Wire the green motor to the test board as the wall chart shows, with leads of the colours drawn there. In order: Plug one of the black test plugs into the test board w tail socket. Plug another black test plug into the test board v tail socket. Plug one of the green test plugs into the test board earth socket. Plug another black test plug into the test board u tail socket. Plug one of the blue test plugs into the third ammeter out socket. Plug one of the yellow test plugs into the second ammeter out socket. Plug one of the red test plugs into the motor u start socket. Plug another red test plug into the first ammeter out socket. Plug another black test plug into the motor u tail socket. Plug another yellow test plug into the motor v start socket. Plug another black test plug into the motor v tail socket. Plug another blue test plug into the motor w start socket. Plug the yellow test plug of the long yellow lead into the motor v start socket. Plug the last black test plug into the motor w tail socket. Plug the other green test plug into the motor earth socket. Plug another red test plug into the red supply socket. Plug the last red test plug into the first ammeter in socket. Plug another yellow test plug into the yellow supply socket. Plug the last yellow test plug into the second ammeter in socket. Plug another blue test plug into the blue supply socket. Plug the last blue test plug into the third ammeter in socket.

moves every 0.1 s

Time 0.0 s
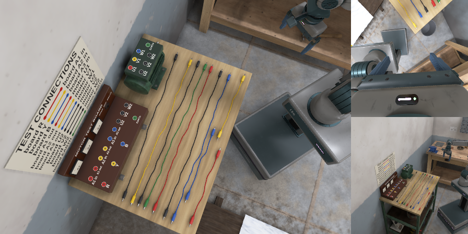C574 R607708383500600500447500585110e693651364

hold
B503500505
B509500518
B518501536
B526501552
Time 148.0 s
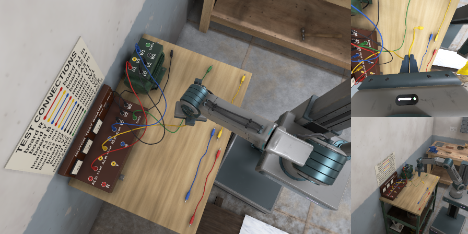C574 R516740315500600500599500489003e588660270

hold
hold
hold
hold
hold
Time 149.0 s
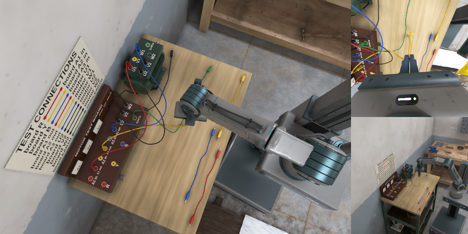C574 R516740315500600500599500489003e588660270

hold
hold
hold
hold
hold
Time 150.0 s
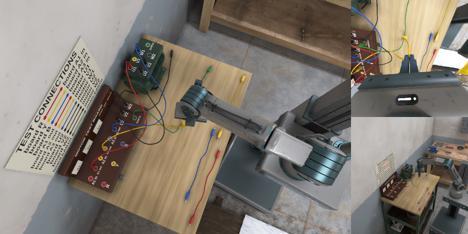C574 R516742315500600500599500488003e588661269

R502527490500502500500
R500528485500503500500
R497527479500503500500
R496527476500503500500
R495528475500503500500
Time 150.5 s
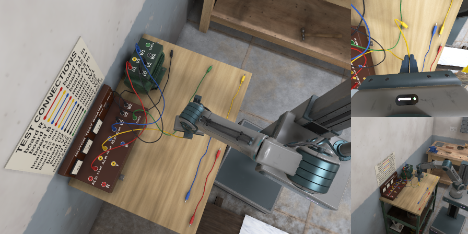C574 R516758306500600500598500482003e585664264

R495528476
R494529477500502500500
R494529480
R495530481500502501500
R496529484
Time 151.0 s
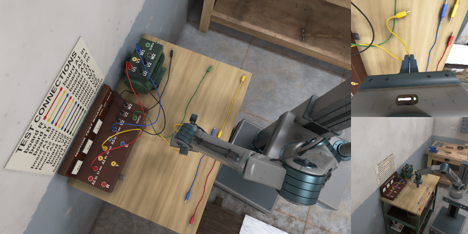C574 R513774294500600500598500478003e579670258

R497527487500501500500
R497526490500501500500
R497525491
R498519493
R499513495500501500520
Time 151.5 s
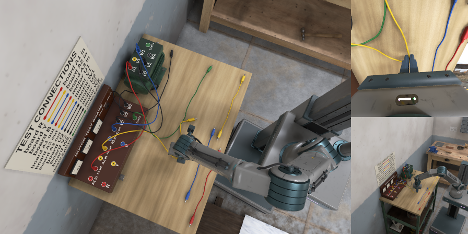C574 R511787288500600500597500477003e573676254

R499506498
hold
R500500500
hold
hold
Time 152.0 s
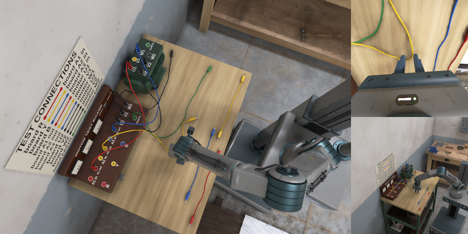C574 R511789287500600500597500476023e572677254

R500499500
R500495500
R500490500500499500500
R500484501499497500500
R501480503498495500500
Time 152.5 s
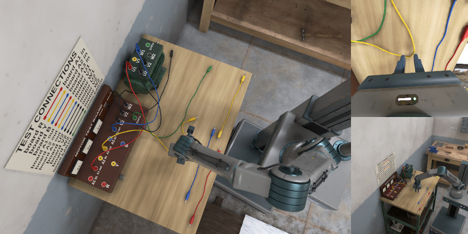C574 R511785287500600499598500478023e574675255

R502481507496490501500
R503486511494483501500
R504493515492478500500e498494525
R505497516491474499500
R505499517490472498500
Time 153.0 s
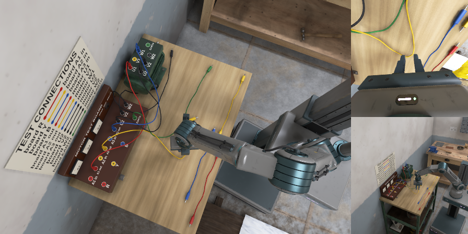C574 R513778294501599488599500512023e575670266

R505499518490472497500
R506500518490473496500
R505500517491473495500
R505499518491472494500
R505499518492472493500
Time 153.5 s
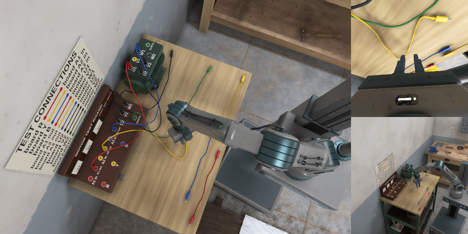C574 R515778304519595475580500560023e568675280

R505499518493473493500
R505499518493473492500
R505499518494472492500
R504499519495472491500
R504498518496472490500
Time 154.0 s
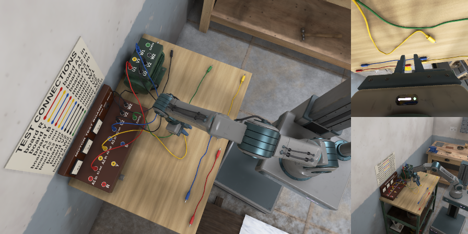C574 R518777314544588481539500592023e559684288

R504498519497473490500
R504498519498473490500
R504498519500473490500
R503499518501473490500
R503500517501473490500
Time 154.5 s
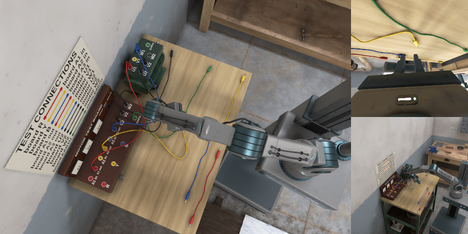C574 R519776325563577507489500599023e554692288

R503505515501478492500
R502510512502483494500
R501514507502490496500
R501515503501495498500
R500510502
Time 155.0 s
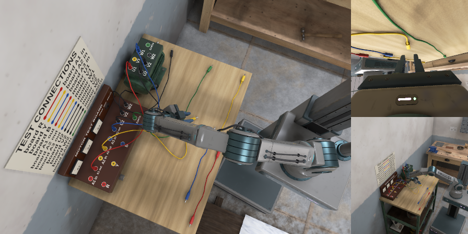C574 R520782330566570527462500593023e551697285

R500504501
R500502500
hold
hold
hold
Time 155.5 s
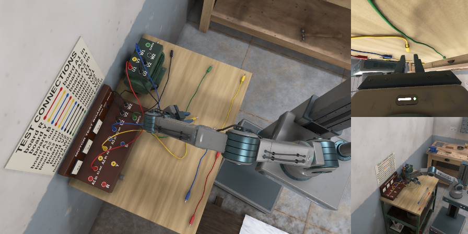C574 R520783330566570527462500592023e551697285

R505503500
R509508501
R509514501
R506517501
R503515500
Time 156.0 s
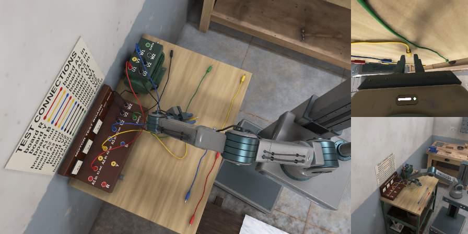C574 R523789330566570527462500592023e551698284

R501509500
R500504500
hold
hold
R500500500500500500488
hold
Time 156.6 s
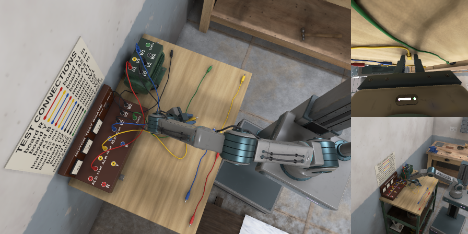C574 R523791330566571527462500592023e550699285

hold
hold
R500501500
R500505500
R500508500
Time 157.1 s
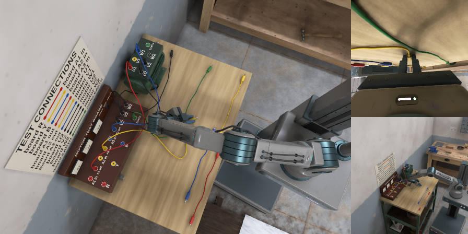C574 R523791330566570527462500593012e550700285

R500508500
hold
hold
R500503500500500501494
R500495500500500502494
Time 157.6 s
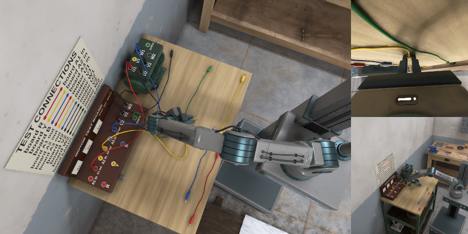C574 R523791330566570527462500593011e549700285

R498480502500500502494
R496464504499501503500
R491454508497502506500
R486449512496502510500
R481447517495503513500
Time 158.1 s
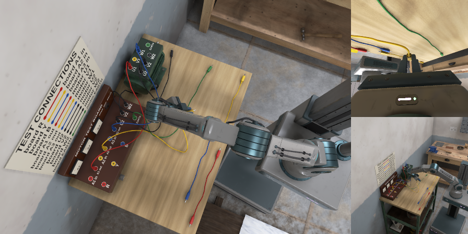C574 R519769334557579522464500593011e556688288

R477446520495504516500
R473449524494504518500
R471453527493504520500
R468459530493505523500
R465464531493506526500
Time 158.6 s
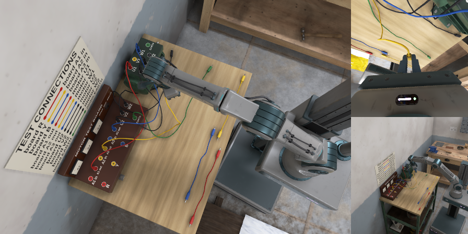C574 R503743349525597507473500596011e564681301

R465467531493506528500
R467470531494506530500
R468471531495506530500
R468473529495506530500
R465482531495506530500
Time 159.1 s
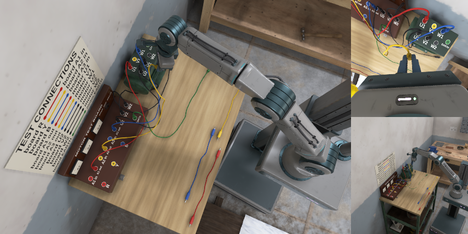C574 R485727365472596495484500599011e571678315

R461492533496506529500
R457506535497506527500
R455517536498505525500
R461526531499504520500
R470530524499503515500
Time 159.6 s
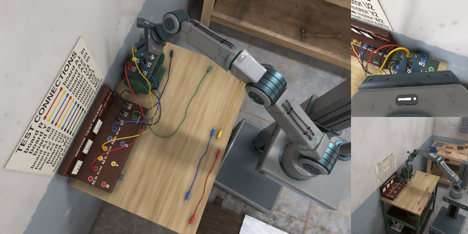C574 R463733382434575495492500600011e571688329

R482529514500502510500
R491526507500502505500
R497518502
R499511500
R500505499
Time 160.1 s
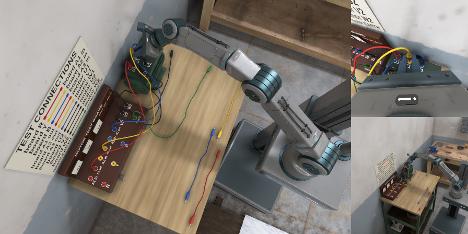C574 R460742385429570496494500600011e570693333

hold
R500501499
hold
hold
hold
R500503499500492500500
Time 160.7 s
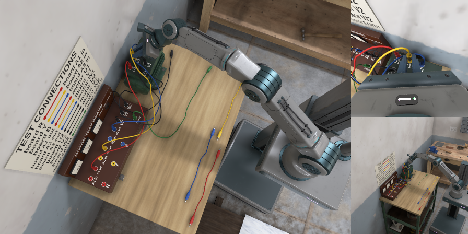C574 R460742385429570496494500600011e570693333

R499505498500485500500
R499504500500489500500
hold
hold
hold
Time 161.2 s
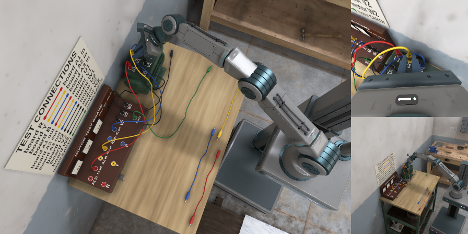C574 R460743385430570486480500598011e568700338

hold
hold
hold
R500501500
R501503499
R501504499
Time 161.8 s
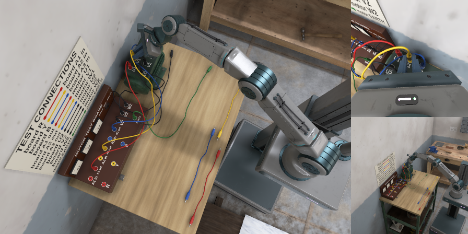C574 R460744385430570486480500598011e569699338

R501508500
R500512500
R500514500
R500516499
R500516499
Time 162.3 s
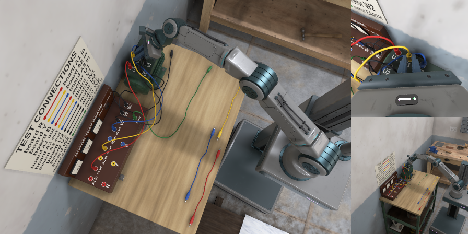C574 R460748385429569487481499598011e569699338

R500517499
hold
hold
R500507499
R500502499
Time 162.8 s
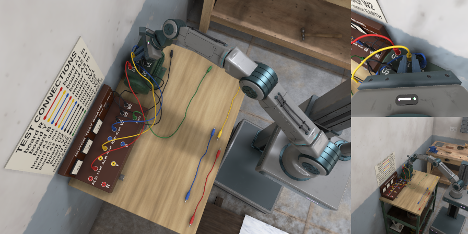C574 R460749385429569487481499598011e569699338

R500500499
hold
hold
R501500499499500499510
R501500499499500500506
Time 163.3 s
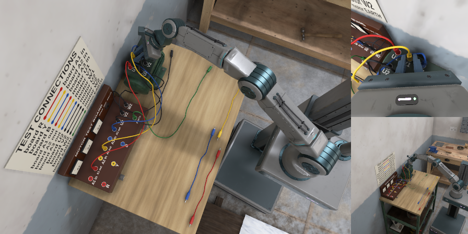C574 R460749385430570486481500598021e569700338

R500500499500499500500
hold
hold
hold
R503496500
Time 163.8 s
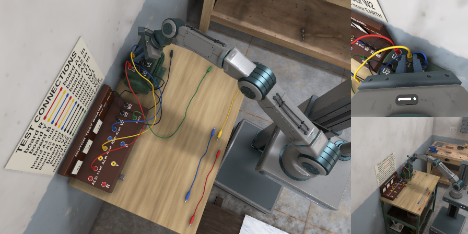C574 R460749385430570486480500598017e569700338

R506491501
R512484502
R517479502500500499500e509481495
R526479501500496496500e510481495
R534482498501492493517e512482497
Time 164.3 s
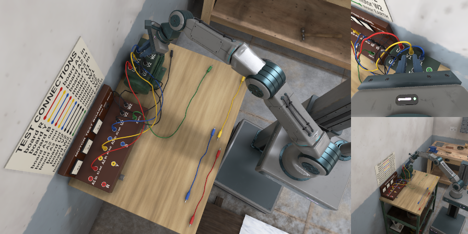C574 R469740385434573483476500597017e573692337

R543490496503487489500
R549497493505482485500
R549502493507479482500
R547506495508478482500
R541508497510478482500
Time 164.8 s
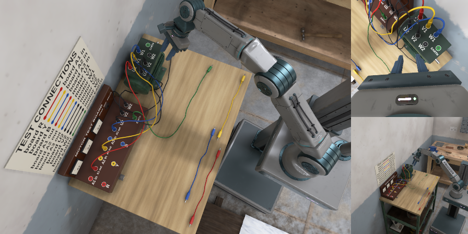C574 R494740383464590476444499583034e578686335

R536510500512478483500
R527513503513478484500
R521514507514478485500
R515515510515477486500
R512515512516477488500
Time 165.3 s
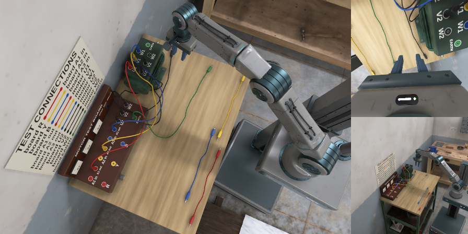C574 R506747387496600494416500553034e574686331

R510514513517478490500
R510513514518479491500
R511514512518479492500
R512514511519478494500
R513513510520478496500
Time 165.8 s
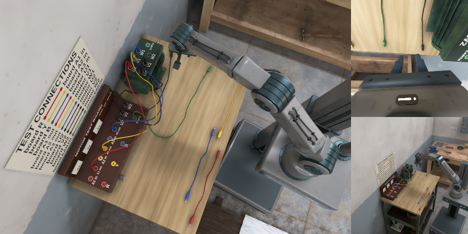C574 R512755393504596529401500515034e573680322

R513513509520478498500
R508515510520478500500
R503517513520479501500
R495519515519479502500
R488522518519478504500
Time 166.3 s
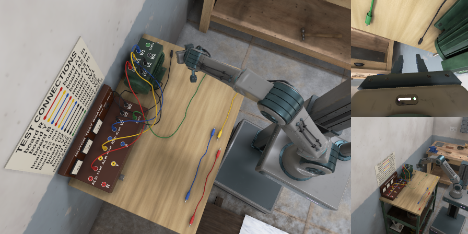C574 R513765401485579560403500475034e574674311

R483524520518479506500
R479524519517480507500
R479524516514483506500
R481524513510488505500
R486520509506493504500
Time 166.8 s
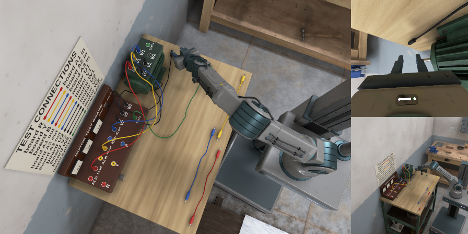C574 R503779409458560568415500448034e557690304

R491516505
R495510502
R498505502
hold
hold
hold
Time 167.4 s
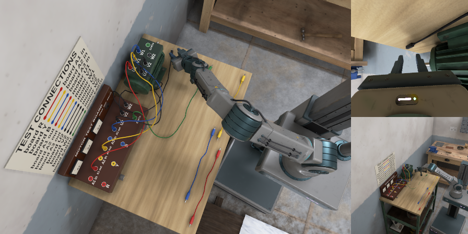C574 R501783410457559568415500447034e553697304

R497502502
R494505505501500500500
R491509508501501500500
R489512509501501501500
R493514507501501501500
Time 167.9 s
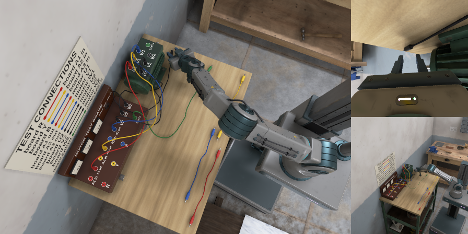C574 R497786413457558569415500448034e551703306

R497514503
R499510500
R500506500
R500503500
hold
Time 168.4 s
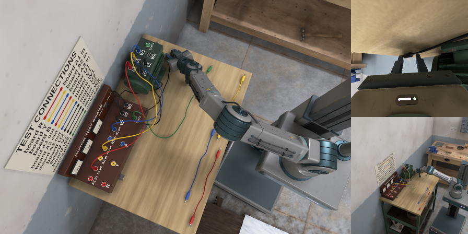C574 R497791414457557570415500448034e549708306

hold
R500500499500500500476
hold
R500500500
hold
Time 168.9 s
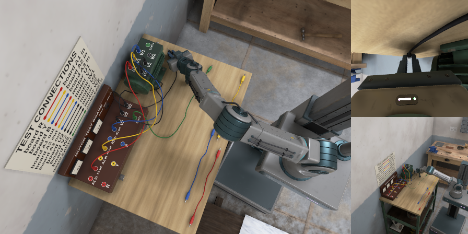C574 R497791414457557570415500448012e548708305

R500501500
R500505500
R500509500
R500509500
hold
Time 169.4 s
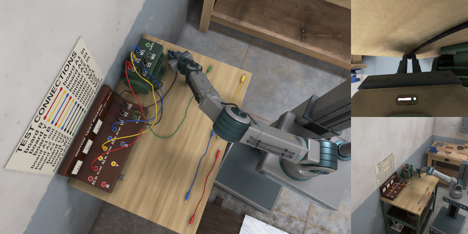C574 R497792414457557570414500448012e548710305

hold
R500500500500500499494
R502493499499500499494
R506481497498502499494
R512470495497504498500
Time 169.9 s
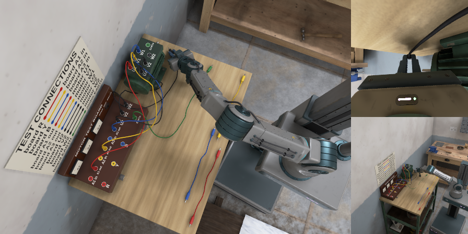C574 R498787413459558570414500450011e550705305

R518470489493509496500
R523473484488515495500
R527476480485520495500e537454516
R526478478482523495500e534465516
R519480479480524495500e526478518
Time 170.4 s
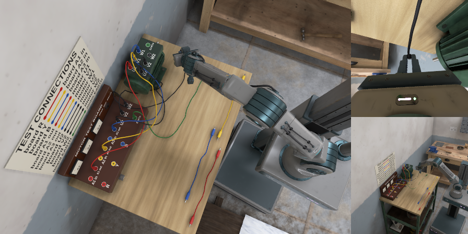C574 R510774405483575564403499475011e566682310

R511480482479524497500e517490519
R503481484479524499500
R497481486479524501500
R493481488479524503500
R491481489480524505500
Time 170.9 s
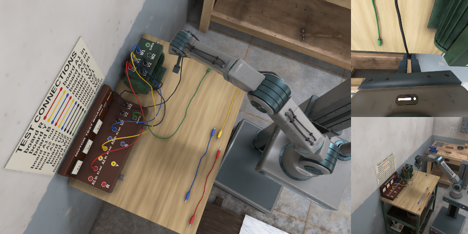C574 R511761396507595529403499524011e570682321

R491480488481524506500
R492480486481524508500
R493481486482524510500
R492480487483524511500
R489480488484524513500
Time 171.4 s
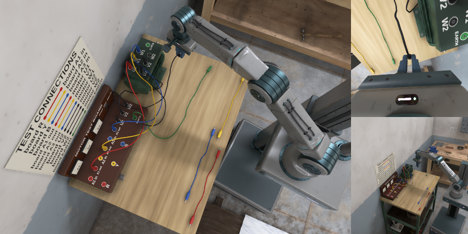C574 R507749389496600495423500564011e572687331

R484480491485524515500
R476480494486524516500
R468480498488523516500
R459480502490523517500
R453481506492523518500
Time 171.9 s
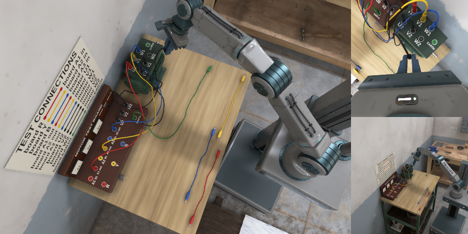C574 R491738387462590482458500591011e576688336

R455488507494520516500
R461497508496515513500
R474508506498509509500
R487514504500505504500
R495513502
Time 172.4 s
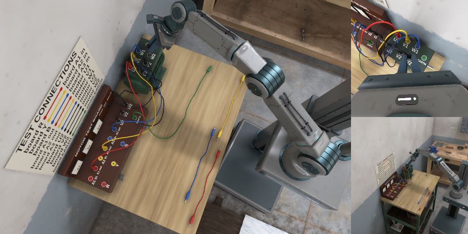C574 R476739390444582486477501597011e573694338

R498508501
R500505500
R500502499500500501500
hold
R500500500500500500500
